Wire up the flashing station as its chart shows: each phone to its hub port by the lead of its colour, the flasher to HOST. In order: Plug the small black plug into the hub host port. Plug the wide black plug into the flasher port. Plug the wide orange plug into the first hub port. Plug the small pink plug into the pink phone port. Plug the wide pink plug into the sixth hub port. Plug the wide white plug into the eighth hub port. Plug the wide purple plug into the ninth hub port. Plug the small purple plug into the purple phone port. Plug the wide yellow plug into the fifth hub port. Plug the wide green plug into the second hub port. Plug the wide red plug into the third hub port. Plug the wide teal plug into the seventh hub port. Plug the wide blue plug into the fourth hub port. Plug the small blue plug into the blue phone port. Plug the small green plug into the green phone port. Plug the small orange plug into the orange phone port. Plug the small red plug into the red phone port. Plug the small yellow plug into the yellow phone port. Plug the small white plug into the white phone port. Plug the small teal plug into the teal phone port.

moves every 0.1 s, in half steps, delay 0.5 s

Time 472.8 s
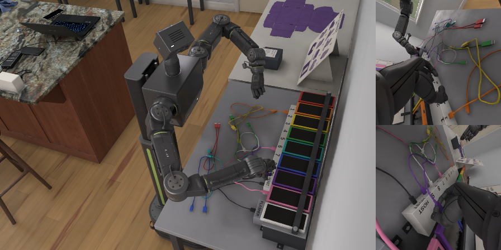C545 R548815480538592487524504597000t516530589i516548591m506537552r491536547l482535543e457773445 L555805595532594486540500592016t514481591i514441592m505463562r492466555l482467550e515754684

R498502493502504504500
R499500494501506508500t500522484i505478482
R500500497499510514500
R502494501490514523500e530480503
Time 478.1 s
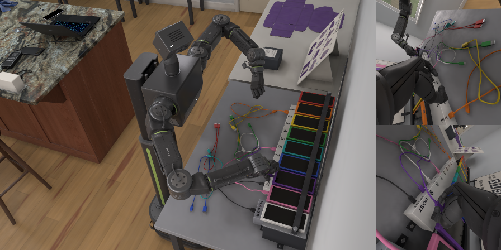C545 R550815479524596488539502592000t515530589i516547591m506537552r491536547l482535543e461771446 L555805595532594486540500592016t514481591i514441592m505463562r492466555l482467550e515754684

R508498496500500500500
R508500493
R508500493505500497500
hold
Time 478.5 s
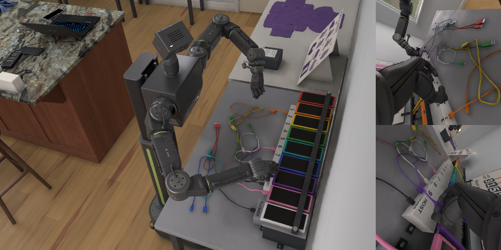C545 R550815479525596490540500592000t516530589i516547591m506537552r491536547l482535543e460772446 L555804595532594486540500592016t514481591i514441592m505463562r492466555l482467550e515754684

hold
hold
R507502495505500497500
R509502495509500495500
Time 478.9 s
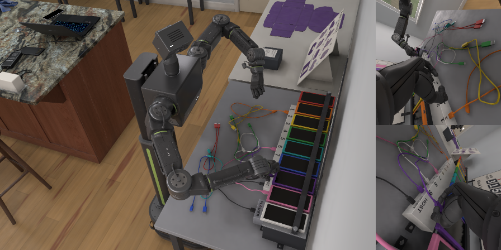C545 R550815479525596490539500592000t516529589i516547590m506537552r491536547l482535543e461772446 L555804595532594486540500592016t514481591i514441592m505463562r492466555l482467550e515754684

hold
R511500496503500500500
R511498496491500505500
R510494497481500511500
R508494496488500506500
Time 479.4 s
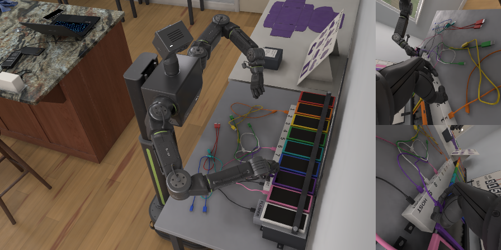C545 R550815479526596491539498592000t516529589i516547590m506537552r491536547l482535543e460773446 L555804595532594486540500592016t514481591i514441592m505463562r492466555l482467550e515754684

R507498495500500500500
hold
R507498495505502497500
hold
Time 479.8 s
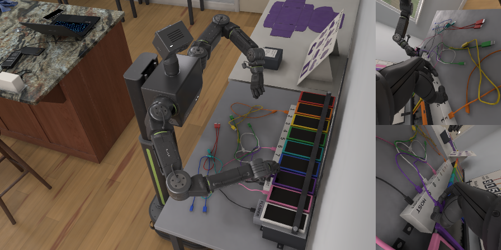C545 R551815479526596491539498592000t516529589i516547590m506537552r491536547l482535543e462772446 L555805595532594486540500592016t514481591i514441592m505463562r492466555l482467550e515754684

R507498495
hold
R507498495500500500500
Rt499512494i502487493
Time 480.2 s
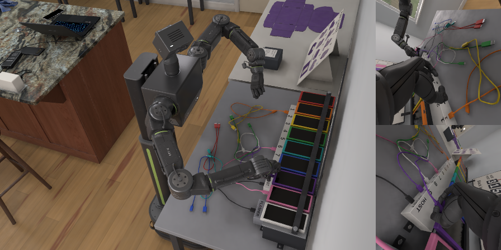C545 R551815479525596489538500592000t517529589i516547590m506537552r491536547l482535543e462772446 L555805595532594486540500592016t514481591i514441592m505463562r492466555l482467550e515754684

R502498497t500499500i500499500
R501500498i500501500
R497500500t500499500
R492500504500500503500t500499499i500501499
R481498508502500504500t500498500i500502500
R474496510504502508500t498494501i499507500m500499504r500499503l500498502
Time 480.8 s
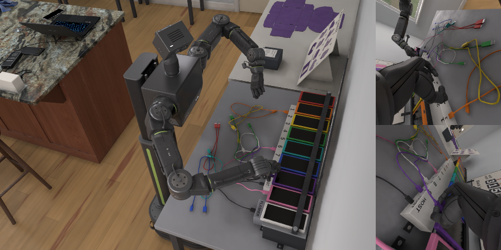C545 R551815479525596490539499592001t517529589i516548591m506537552r491536547l482535543e461772446 L555805595532594486540500592016t514481591i514441592m505463562r492466555l482467550e515754684

R470494512504502511500t497493501i498508500m500499506l500499502
R477494510503502510500t498496501i499505500m500498506r500499506l501498505
R485496506t499500500m500500505l501499503
Rm500501504l501498503
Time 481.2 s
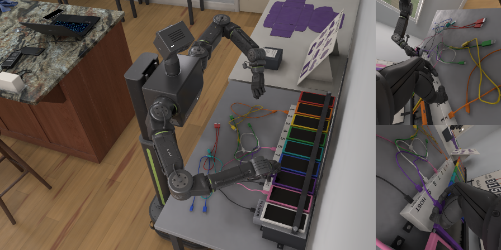C545 R551815479525596490539500592005t517526589i516550591m506537552r491536547l482535543e461772446 L555805595532594486540500592016t514481591i514441592m505463562r492466555l482467550e515754684

R496500502r500500502l500499502
Rr500500502
hold
Rt500502501i500498501r500499502l500501501
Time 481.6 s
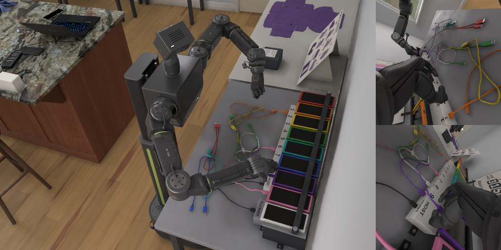C545 R547814480520598491540500592014t515520590i514557591m506536558r491535551l482533546e459771446 L555805595532594486540500592016t514481591i514441592m505463562r492466555l482467550e515754684

Rt500504501i500496501
R499498502t500504500i500495500
Rt500504500i500495500
Ri501495500
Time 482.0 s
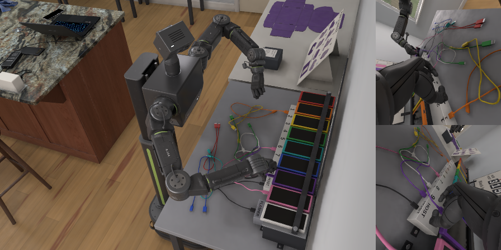C545 R546814481519598491540500592013t515522590i515557591m506537562r491534555l482532549e459771445 L555805595532594486540500592016t514481591i514441592m505463562r492466555l482467550e515754684

Ri501495500
Rt500502500i501495500
Rt500502500i500495500
Rt500503500i500495500
Rt500504500
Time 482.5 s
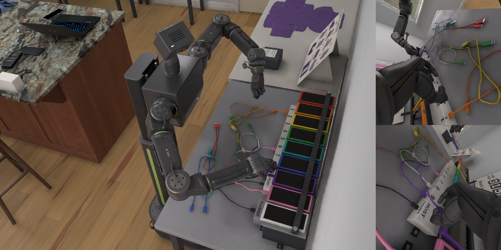C545 R546814481519598491540500592006t515526591i515551592m506537562r491533556l482533550e459771446 L555805595532594486540500592016t514481591i514441592m505463562r492466555l482467550e515754684

Rt500504500m499500501
R498498499t500503498i501496498r500500499
R502500497t500505497i501494496m500500499r500501498l501500499e506492499
R508498496m500500498r500500498e512494501
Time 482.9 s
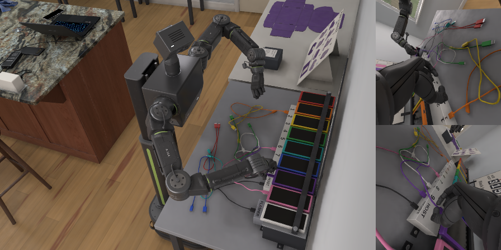C545 R546814481519598491540500592000t515528591i516545592m506537562r491533556l482533550e459771446 L555805595532594486540500592016t514481591i514441592m505463562r492466555l482467550e515754684

R512496494m500500497r500500498l501500498
R512498494t500505497i501494496r500500498
R513500493t500506497i502493496m500500498
Rt499507497i502492495m500500498r500501498l500500499
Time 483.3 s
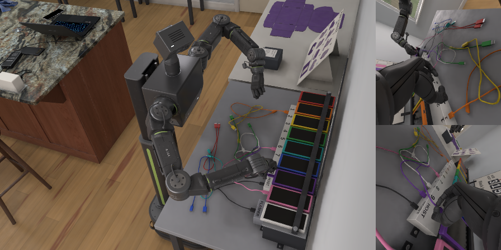C545 R546814481519598491540500592000t515531591i516544592m505537562r491533555l482533550e459771446 L555805595532594486540500592016t514481591i514441592m505463562r492466555l482467550e515754684

hold
Rt498508496i499492495r500501498l500501499
R508498493
Rt499510495i502490494m500500499l500501499
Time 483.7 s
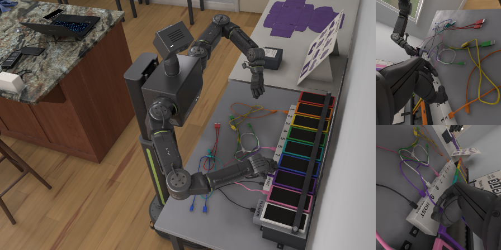C545 R547814480519598491540500592000t517531590i516544592m505537559r492534553l482533548e461771446 L555805595532594486540500592016t514481591i514441592m505463562r492466555l482467550e515754684

hold
Rt499511494i502489493m500500498r500500499l500500499
Rt499512494i502488492
R504500495t499510494i501491493 L498504493500506500500
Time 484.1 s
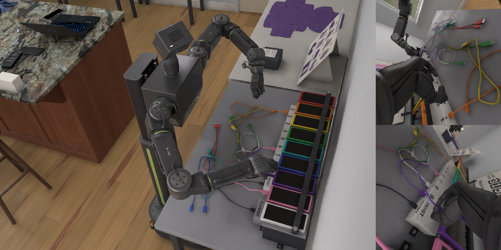C545 R548814481519598491540500592000t516530590i516544592m505537558r492535551l482534547e461771446 L555804595532594486540500592016t514481591i514441592m505463562r492466555l482467550e515754684

R500500500500500500500t498502499i500500497m500500503r500500502l500500501 L491510483498514499500
R496500502t497493500i498511499m500500505r500499504 L478518467498528496500
Rt497489502i497515500m500500506r500500503l501498503 L462528448495544493500
R488490506t497487502i498516501r500500503l501498503 L444534428493560492500
R477474510t497490502i498509501r500500502 L428534410490574490500e584524444
R466462514t499497499i499502500 L418530397489582489500e599528423
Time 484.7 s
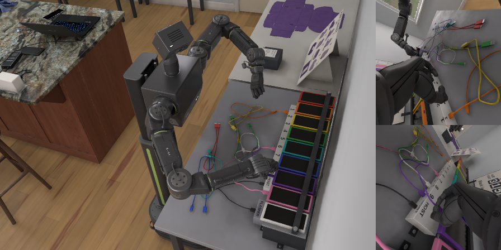C545 R548814480519598491540500592000t517531590i517543592m505537556r492535550l482534545e461771446 L554805595532594486541500591016t514481591i514441592m505463562r492466555l482467550e516754683

R455458518500500497500t500501499i500499500l500500501 L413528391486588489500e606528408
R455464518 L416532393485590490500
R459476516500500497500 L421542397485590493500
R458482518498500496500l500501501 L432556411485586496500
